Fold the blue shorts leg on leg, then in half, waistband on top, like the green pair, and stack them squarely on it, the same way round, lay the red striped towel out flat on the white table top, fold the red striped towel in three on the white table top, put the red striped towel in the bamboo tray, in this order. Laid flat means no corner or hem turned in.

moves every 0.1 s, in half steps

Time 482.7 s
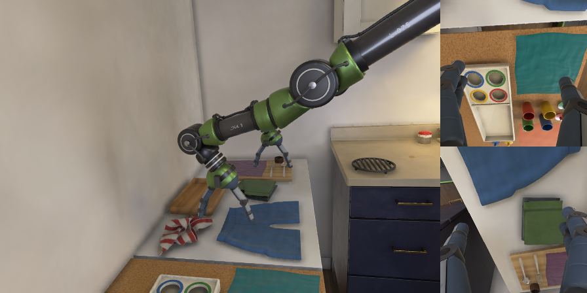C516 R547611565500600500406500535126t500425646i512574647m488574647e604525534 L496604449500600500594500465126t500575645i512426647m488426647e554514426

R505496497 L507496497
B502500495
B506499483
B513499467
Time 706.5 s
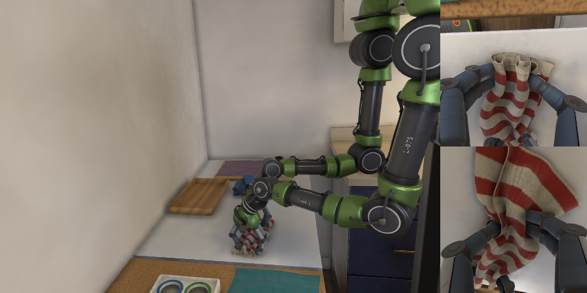C516 R521653512500600500598500522033t500475645i512525646m488525646e625595517 L511653480498600501406498534045t500529645i512466646m488467646e595594418

R495502503 L497500508
Lm500501500
R498502502 Li500501500
hold
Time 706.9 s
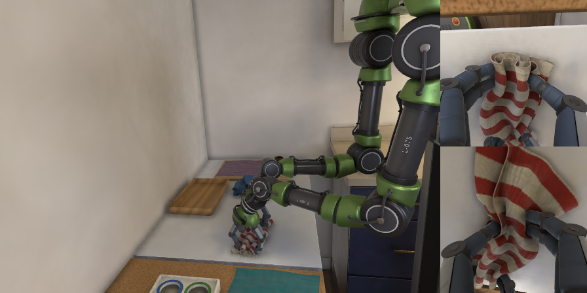C516 R520653512500600500598500522033t500475645i512525646m488525646e624594517 L511653481498600501406498534044t500528645i512467646m488467647e594593419

L500500500
hold
hold
R502488500t500498500i500501500m500501500 L500486500t500501500
R502474500t500493501i500506501m500506501 L500470500t500505500i500498500m500498500
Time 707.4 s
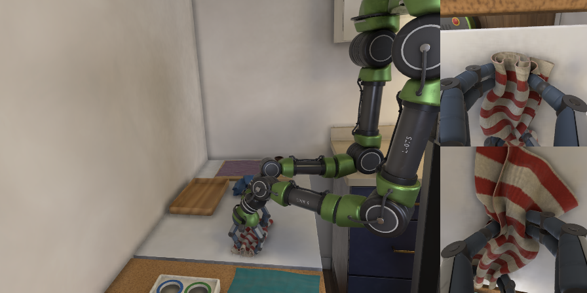C516 R520653512500600500598500522035t500474645i512525646m488525646e624594517 L511653481498600501406498534045t500529645i512467646m488467646e594593419

R502458498t500488501i500511501m500511501 L500456500t500509500i500496500m500496500
R502450498t500489500i500512500m500512500 L502450500t500510500i500495500m500495500
R502448498 L504448499
R502452500 L502452498t500503500
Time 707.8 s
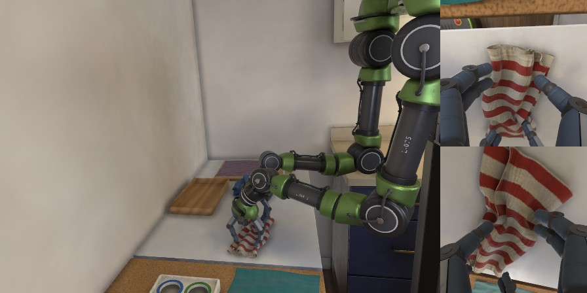C516 R520647512499600500598501522057t500462646i512537647m488536646e624595517 L510646481498600501406498534058t500538645i512463646m488463646e594593419

R503456507m500502500 L501456496
R506460515t500499500 L499460494
R507464530 L500464490
R511468542 L498468486
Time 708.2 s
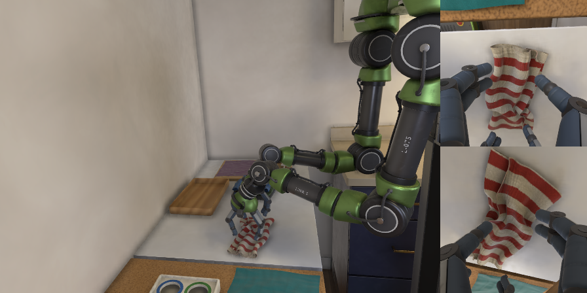C516 R521639515499600500598501522060t500461645i512538647m488538646e624594517 L510639480498600501406498534059t500539645i512462646m488462646e594593419

R514472553 L499472482
R514476553 L499478482
R512484540 L498484486
L500492490
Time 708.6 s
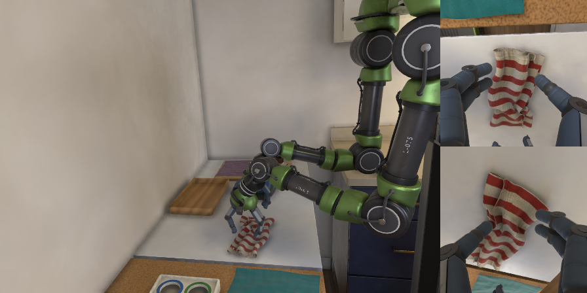C516 R523636522499600500598501522060t500461645i512538647m488538646e625595518 L510636478498600501406498534059t500539645i512462646m488462646e594594418

hold
R502498502
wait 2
R506500499500502500500t500508500i500492500m500492500 L504500499t500492500i500508500m500508500
R511502498t500512500i500488500m500488500 L506504499t500488500i500512500m500512500
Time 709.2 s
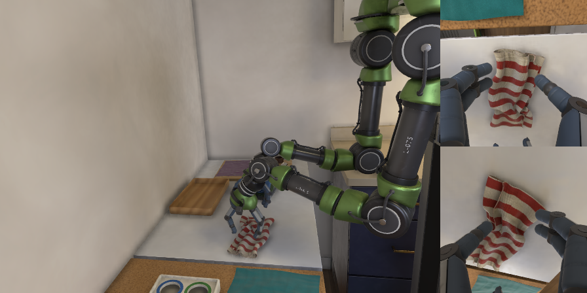C516 R523636523499600500598501522057t500462645i512537647m488537647e625595518 L510636477498600501406498534057t500537645i512464646m488464647e594594418

R519504497t500512500i500488500m500488500 L509508497t500488500i500512500m500512500
R525508496500504500500t500504499i500497499m500497499 L513512496t500497500i500502500m500502500
R531512495t500514496i500489497m500489497 L515516494500500498500t500487497i500509498m500510498
R535514496500506500500t500504499i500497499m500497499 L517518493t500498500i500501500m500502500
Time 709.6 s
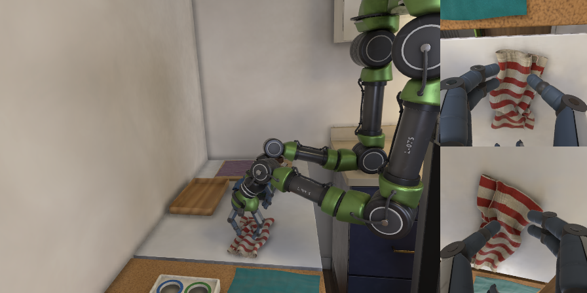C516 R526637523500600500598500520034t500475644i512526646m488526646e628595517 L511638477499600501406498534035t500526645i512474646m488474646e595594417

R535516496500506500500t500511497i500491498m500491498 L517520495t500488497i500510498m500510498
R537518496500508498500t500495502i500502502m500502502 L517522495t500502501i500501501m500500501
R533520495 L515524494498502500500t500495499i500504500m500504499
R531522497500508500500 L515524494t500505502i500498501m500497501
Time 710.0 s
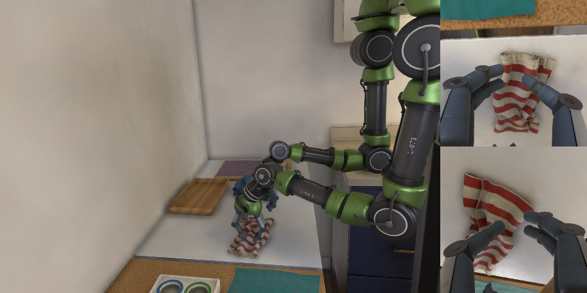C516 R531640522500600500599500517029t500477644i512523646m488523646e634594517 L513641476499600501406499534024t500520644i512479646m488479646e597594415

R527522496500506500500 L513524496i500498501
R525524498500508500500 L511524496
R521524497 L509524497
R517526497500506500500 L507524497
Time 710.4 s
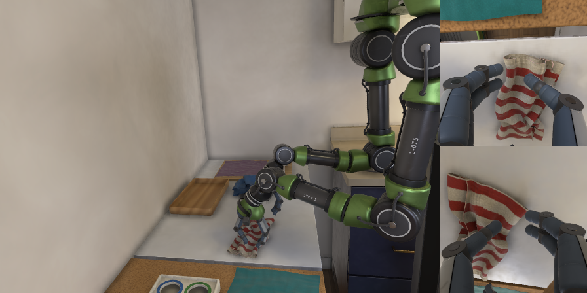C516 R535644522500600500599500513032t500475645i512524647m488524647e638594516 L515645475500600500406500535029t500524645i512477647m488477646e598594415

R511526498500506500500 L504524499500502498500
R509528497500506500500 L502524498
R504528499 L502526500
R502530498 L502526498
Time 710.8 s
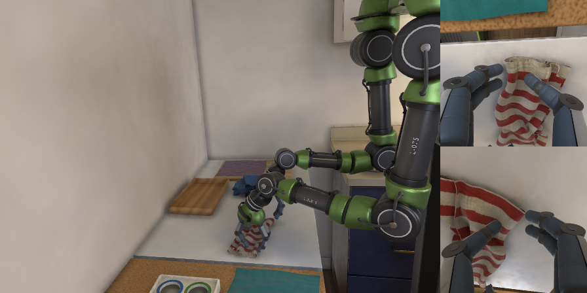C516 R536648522500600500600500510032t500475645i512524647m488524647e640594516 L515649475501600500406501535029t500524646i512477647m488477646e599594414

R502528500 L502524500
R502526500 L502520498
R502520500 L502516498
R502516498 L500512500
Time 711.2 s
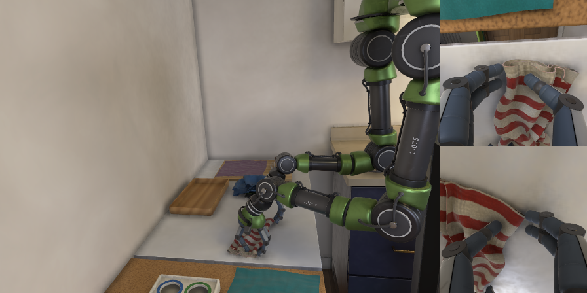C516 R536652522500600500600500510032t500475645i512524647m488524647e640594516 L516652475501600500406501535029t500524646i512477647m488477646e599594414

hold
hold
R500502500 L502504498
Lt500502500
hold
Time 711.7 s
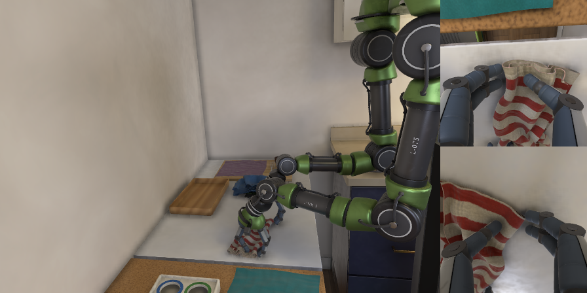C516 R536654522500600500600500510032t500475645i512524647m488524647e640594516 L515653475500600500407500535029t500523645i512477647m488477646e598594414

hold
R500502500t500503501i500495500m500496500 L500502500t500498501i500504500m500504500
R496502499t500504501i500494500m500495500 L498502500t500497501i500505500
R494502499m500495500 L496502501t500497501i500505500m500505500
R494502499t500505500i500494500m500495500 L496504501t500496500i500505500m500505500
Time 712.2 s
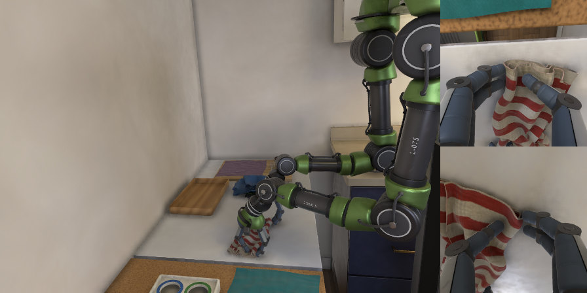C516 R535653521500600500600500510024t500478646i512519647m488520647e639594517 L515653476500600500407500535022t500520645i512481647m488481646e598594415

R494504499t500505500i500494500m500495500 L496504501t500496500i500505500m500505500
R494504499t500505500i500494500m500495500 L496504501t500496500i500505500m500505500
R494502499t500505500i500494500m500495500 L496504501t500496501i500506500m500505500
R494502499t500504501i500494500m500495500 L496504501i500506500m500505500
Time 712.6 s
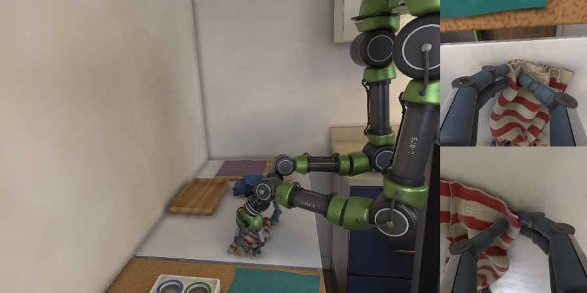C516 R534653521500600500600500510014t500484645i512514647m488515647e638594517 L514653476500600500406500535013t500516645i512486647m488486647e597594416

R494502499t500504501i500494500m500495500 L496504501t500496501i500506500m500505500
R494502499t500505500i500493499m500494500 L496504501t500495500i500506499m500505500
R494504499t500505500i500493499m500494500 L496504501t500495500i500507499m500505500
R494504499t500505500i500493500m500494500 L496504501t500495500i500507499m500506500
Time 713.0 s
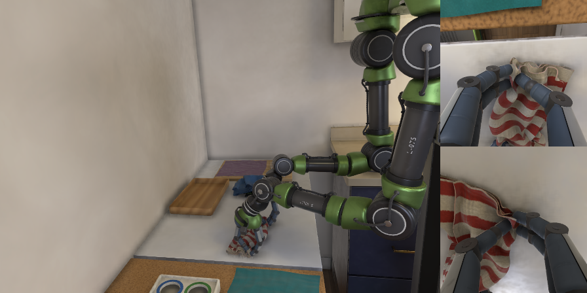C516 R533653521500600500600500510002t500489646i512507647m488509648e636594517 L512653477500600500406500535003t500510645i512491647m488491647e596594416

Rt500503500i500493499m500493499 L498504500t500499500i500507499m500506499
Rt500500499i500497499m500492499 Lt500501500i500503499m500507499
Rt500507497i500492496m500492496 Lm500508499
Rt500519491i500483492m500484492 Lt500492497i500508497m500506497
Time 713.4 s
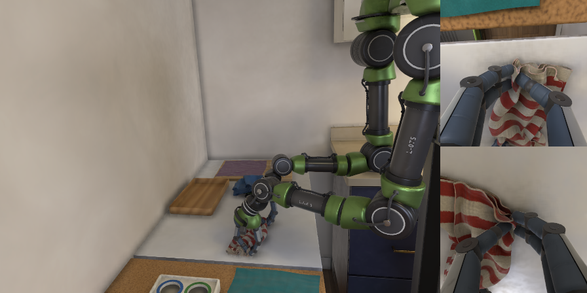C516 R532653521500600500600500510000t500489646i512506648m488506648e636594517 L512653477500600500407500535001t500511646i512492648m488494648e596594417

Rt500529484i500476487m500478487 Lt500480491i500517492m500514492
Rt500531481i500474485m500475486 Lt500471483i500525487m500522487
Lt500469480i500526485m500525485
Rm500476486 Lt500470481m500524486
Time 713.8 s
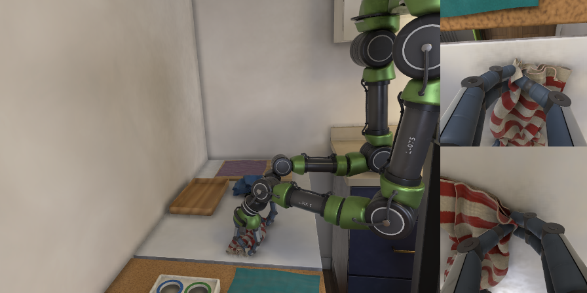C516 R532653521500600500600500510000t500492645i512504647m488505647e635594517 L512653477500600500406500535000t500509645i512495647m488495647e596594417

hold
Lt500471482
L502502498
R502496500 L502498498
R502490502 L502490498
R501480506 L500480498
R499468508 L500468498
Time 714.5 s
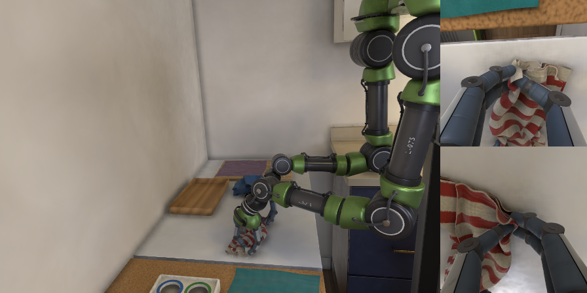C516 R532652522500600500600500510000t500492645i512504647m488505647e636594517 L512652477500600500407500535000t500508645i512495647m488495647e596594417

R496458512 L498458500
R492450513 L496450501
R489446516502500502500 L493446503502500502500
R485444518 L491444505501500504500
